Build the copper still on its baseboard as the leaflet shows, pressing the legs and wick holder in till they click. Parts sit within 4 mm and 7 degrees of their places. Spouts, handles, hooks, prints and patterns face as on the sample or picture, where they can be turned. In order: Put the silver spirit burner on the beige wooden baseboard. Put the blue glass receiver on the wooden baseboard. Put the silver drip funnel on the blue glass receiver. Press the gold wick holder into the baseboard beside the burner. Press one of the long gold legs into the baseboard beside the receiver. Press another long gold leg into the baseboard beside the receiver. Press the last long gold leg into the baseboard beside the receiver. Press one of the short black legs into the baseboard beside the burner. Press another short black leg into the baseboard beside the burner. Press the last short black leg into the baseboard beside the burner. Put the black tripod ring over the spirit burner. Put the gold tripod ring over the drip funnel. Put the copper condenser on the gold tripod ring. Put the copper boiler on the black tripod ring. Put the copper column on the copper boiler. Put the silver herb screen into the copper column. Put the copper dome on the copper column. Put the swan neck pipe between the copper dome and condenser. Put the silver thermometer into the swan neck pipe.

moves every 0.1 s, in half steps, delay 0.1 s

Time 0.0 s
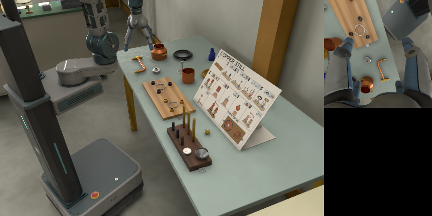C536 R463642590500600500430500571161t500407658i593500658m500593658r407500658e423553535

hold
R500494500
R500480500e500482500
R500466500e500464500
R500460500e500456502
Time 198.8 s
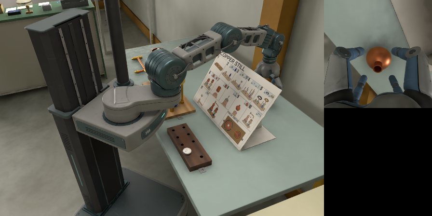C536 R616686525506600503441501581102t500439658i561500657m500561657r439500658e553599489

R500546500
R498524500
hold
hold
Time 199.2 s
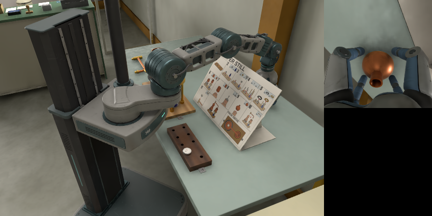C536 R617692525507600503441502581102t500439658i561500657m500561657r439500658e553603489

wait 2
Rt500505500i495500500m500495500r505500500
hold
Ri495500500m500495500
Rt500505500i495500500m500495500r505500500
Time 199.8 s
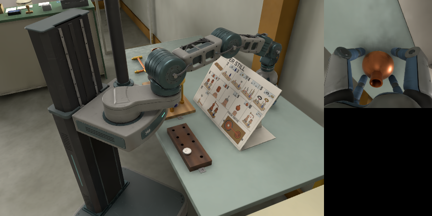C536 R617692525507600503441502581095t500443658i557500657m500557657r443500658e553603489

Rt500505500i495500500m500495500r505500500
Rt500505500i495500500m500495500r505500500
Rt500505500i495500500m500495500r505500500
Rt500500499i495500500m500499500r505500500
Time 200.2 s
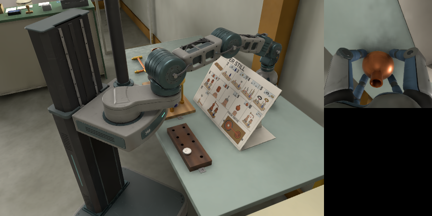C536 R616692525507600503441502581086t500448657i552500658m500553657r449500658e553603489

Rt500503499m500496499r504500499
Rt500510498i486500498m500486498r514500498
Rt500517497i477500495m500476495r523500495
Rt500518496i474500493m500473493r527500493
Ri474500493r526500493
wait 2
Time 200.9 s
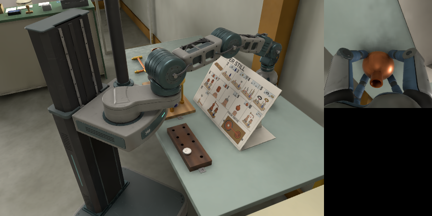C536 R617692525507600503441502581082t500451657i550500657m500551657r450500658e553603489

R502472493
R505442486
R509418469
R513410452
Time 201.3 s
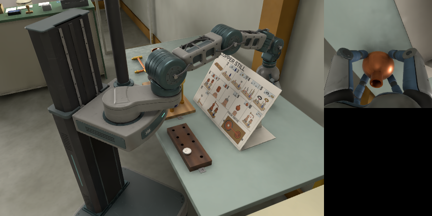C536 R617682522507600503441502581082t500451657i550500657m500551657r450500658e553596486

R517408442
R514410439e499456453
R508410440
R504410439
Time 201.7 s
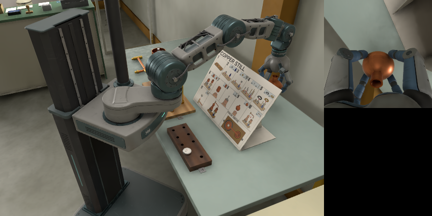C536 R621663510507600503441502581082t500451657i550500657m500551657r450500658e552585477

R494410442
R486410444
R478408444
R473410447
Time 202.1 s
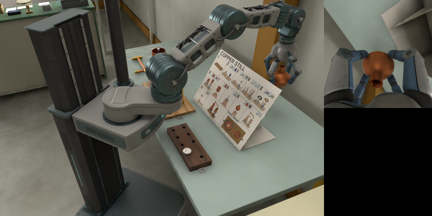C536 R618643497507600503441502581082t500451657i550500657m500551657r450500658e547573467

R469410448
R467412450
R466418453500500500500
R467426459
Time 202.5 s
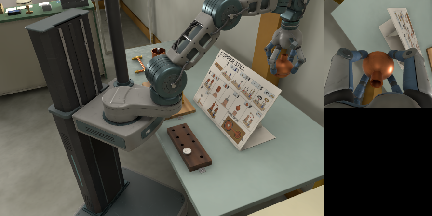C536 R611625487507600503441502581082t500451657i550500657m500551657r450500658e539562459

R471438466
R477454475
R488474486
hold
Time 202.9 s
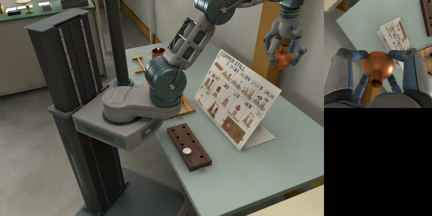C536 R607615481507600503441502581082t500451657i550500657m500551657r450500658e535557454

hold
hold
hold
B493500496
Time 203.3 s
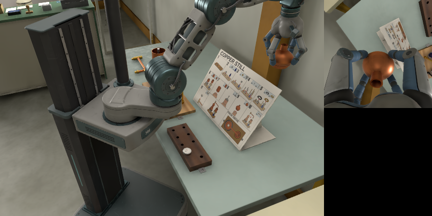C536 R607615481507600503441502581082t500451657i550500657m500551657r450500658e535557454

B482500488
B470501479
R496496501500502500500 B459501473
R498498499 B450501468
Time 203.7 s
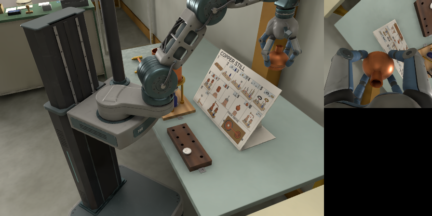C536 R598615477507600503447502585082t500451657i550500657m500551657r450500658e524557455

B444502463
B439502459
R501498496 B437502459
B438502459
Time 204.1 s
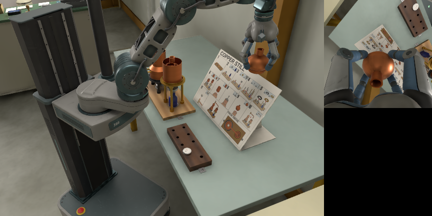C536 R577615473507600502458502591082t500451657i550500657m500551657r450500658e502557460

B442502460
R500500498 B449502465
B457501472
B467501479
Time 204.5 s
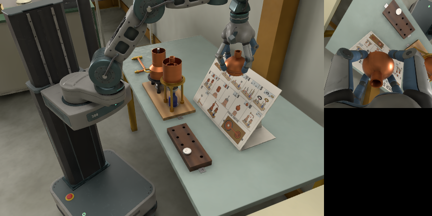C536 R558615471507600501468502595082t500451657i550500657m500551657r450500658e482557466

B479501486
R502500500 B491500494
B493500502
B486500508
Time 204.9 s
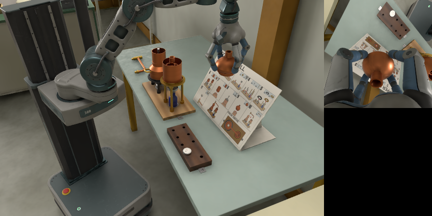C536 R554615472507600501470501595082t500451657i550500657m500551657r450500658e477557469

B475500514
B464500521
R499498504 B455499527
B447499531
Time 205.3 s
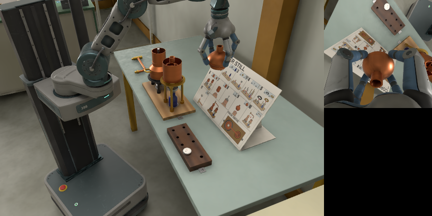C536 R545615492507600501465501594082t500451657i550500657m500551657r450500658e468558485

B441498533
R498496500 B437498534
R498496500500498500500 B435498536
B435498535
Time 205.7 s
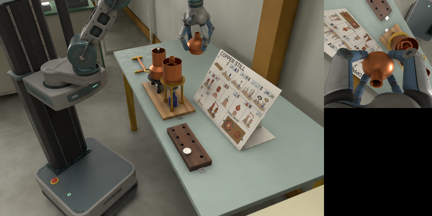C536 R525615528507600502455501589082t500451657i550500657m500551657r450500658e450558513

B437498534
B441498532
Rt500516497i474501493r526501493 B446498529
Ri474501493r526501493 B453499525
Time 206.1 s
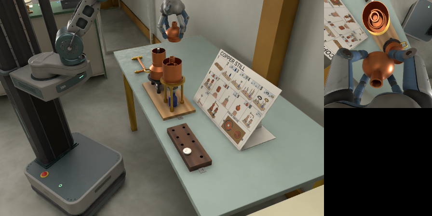C536 R501615564507600502445502583082t500451657i550500657m500551657r450500658e430558538

Ri474501493r526501493 B462499519
Ri474501493r526501493 B473499514
R503500495i474501493r526501493 B483499508
Ri474501493r526501493
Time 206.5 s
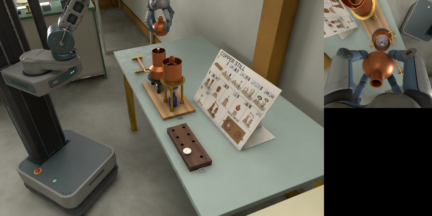C536 R491615576507600503442502581082t500450657i550500657m500551657r450500658e420558549

R501500496i474501493r526501493
Ri474501493r526501493
Ri474501493r526501493
Ri474501493r526501493
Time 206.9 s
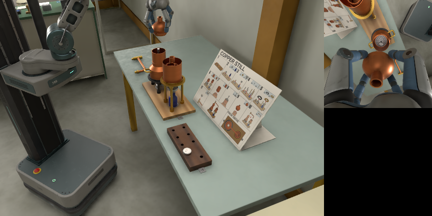C536 R491615575506600503442501581082t500450657i550500657m500551657r450500658e420558548

Ri474501493r526501493
Ri474501493r526501493
Ri474501493r526501493
Ri474501493r526501493
Ri474501493r526501493
Ri474501493r526501493
R495506489i474502493r526502493
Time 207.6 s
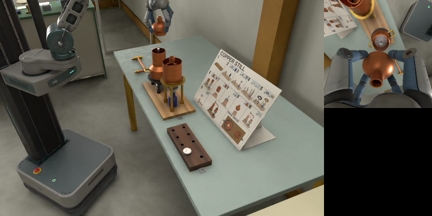C536 R491615575506600503442501581082t500450657i550500657m500551657r450500658e420558548

R491518471i474502493r526502493
R486530458i474502493r526502493
R485536456500498500500i474502493r526502493
R488538466i474502493r526502493
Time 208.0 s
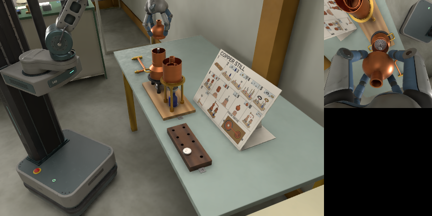C536 R489620568506600503442501581082t500450657i550500657m500551657r450500658e416555543

R493538479i474502493r526502493
R496528491i474502492r526502492
Ri474502492r526502492
Ri474502492r526502492
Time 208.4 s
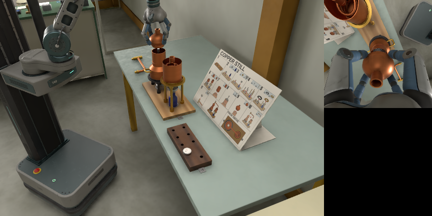C536 R488627565506600503441501581082t500450657i550500657m500551657r450500657e415555541

Ri474502493r526502493
Ri474502493r526502493
R502508500i474502493r526502493
R502520500501500498500i474502493r526502493
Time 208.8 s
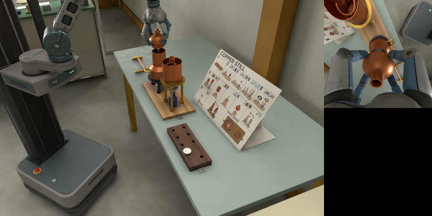C536 R488628565506600503441502581082t500450657i550500657m500551657r450500657e415555541

R502526500i474502493r526502493
R500520498i474502493r526502493
R500516500i474502493r526502493
R500514500i474502493r526502493
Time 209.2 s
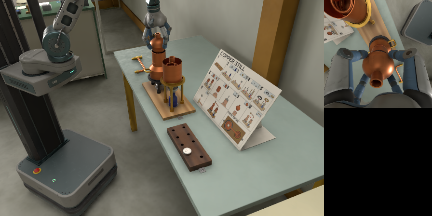C536 R488633565507600503441502581082t500450657i550500657m500551657r450500657e416556541

R500514500i474502493r526502493
R500514500i474502493r526502493
R500510500i474502493r526502493
R500504500i474502493r526502493
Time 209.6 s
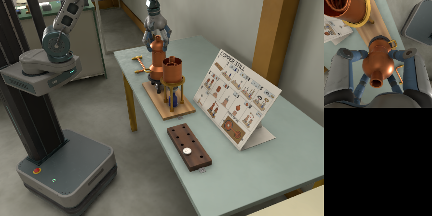C536 R489636565507600503441502581082t500450657i550500657m500551657r450500657e416556541

Rt500515497i474502492r526502492
Ri474502492r526502492
Ri475502493m500475494r524502493
R500500500t500507499i488501498m500488498r512501498
Rt500499500i501500500m500501500r499500500
Rt500498500i502500500m500502500r498500500
Rt500496500i504500500m500504500r496500500
Rt500490500i509500500m500509500r490500500
Rt500490500i510500500m500510500r490500500
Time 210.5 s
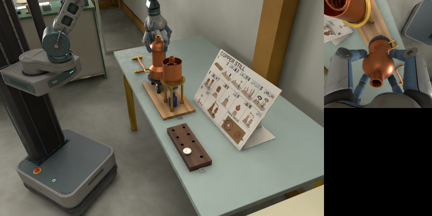C536 R489636565507600503441502581091t500445657i554500657m500555657r446500658e416556541

Rt500493500i507500500m500506500r493500500
Rt500498500i503500500m500502500
hold
Rm500499500
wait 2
R498468500t500507500i493500500m500493500r507500500
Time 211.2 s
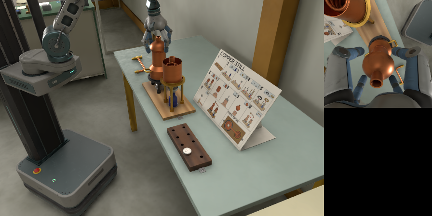C536 R489636565507600503441502581103t500439657i561500657m500561657r439500658e416556541

R500432500t500512500i488500500m500488500r512500500
R500404500500500498500t500512500i488500500m500488500r512500500
R501400506500502498500t500512500i488500500m500488500r512500500
R505426538501510498500t500512500i488500500m500488500r512500500
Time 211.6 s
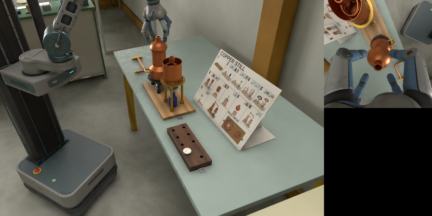C536 R489618565509600503442502581079t500452657i549500657m500549657r451500658e414554541

R509464572503520497500t500512500i488500500m500488500r512500500
R514512593502526501500t500512500i488500500m500488500r513500500
R515544597501528506500t500512500i488500500m500488500r513500500
R514564593500528508500t500501499i498500499m500498499r503500499
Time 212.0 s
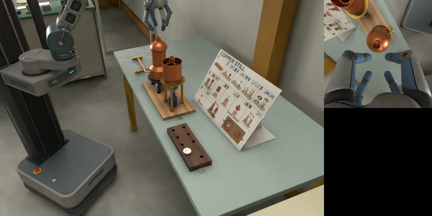C536 R491618582508600503457500590050t500466657i536500657m500535657r465500658e419558553

R512568590499528506500t500506498i489500497m500489497r511500496
R503570590499528504500t500501500i498500500m500498500r502500499
R497572587500528502500t500508498i489500497m500489497r512500497
R485574584500528502500t500511496i484500494m500484494r517500494
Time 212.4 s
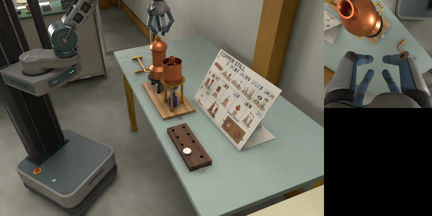C536 R492633602504600502477499597039t500471656i529500656m500529656r472500656e425566567

R476574580500528502500t500500501i499500500m500499500r500500501
R467574578500528502500t500503499i494500498m500494498r504500498
R458574574500526502500t500496502i505500503m500504503r495500503
R448572566500526500500t500497502i506500503m500506503r493500503
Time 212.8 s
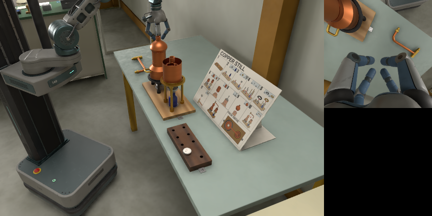C536 R485649618503600501497499600027t500475655i522500654m500521654r479500654e425571577

R439570562500528500500
R434570559502528501500
R431570556500528502500i502500501
R430570552500528502500e483520533
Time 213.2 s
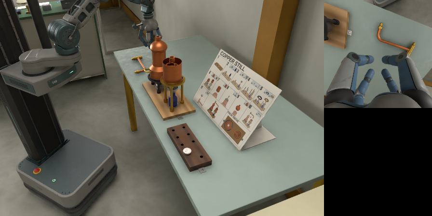C536 R472665631502600500518500598038t500471658i528500657m500528657r472500657e421573586

R430570552500528502500e484524535
R441574543500526502500e486524536
R451574537500524502500
R467566525500518502500
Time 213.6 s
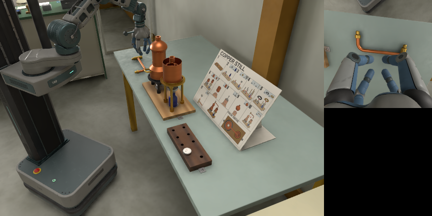C536 R459681641501600499537500593038t500471658i529500657m500528657r472500657e418578594

R482554512500514502500
R495532503
hold
hold
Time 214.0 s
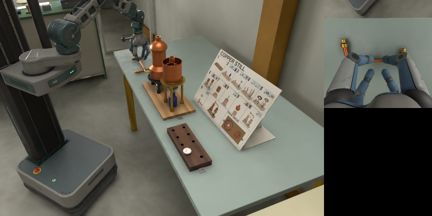C536 R457688643500600499543501590038t500471658i529500657m500528657r472500657e419582597

hold
R500522500
R500542500502502500500
R500546500
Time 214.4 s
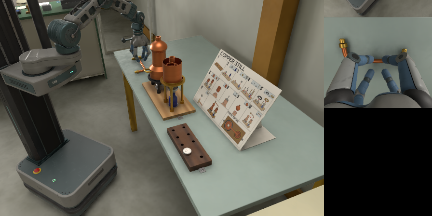C536 R457692643500600500543500590038t500471658i529500657m500528657r472500657e420585598

R501536498
R500520498
hold
hold
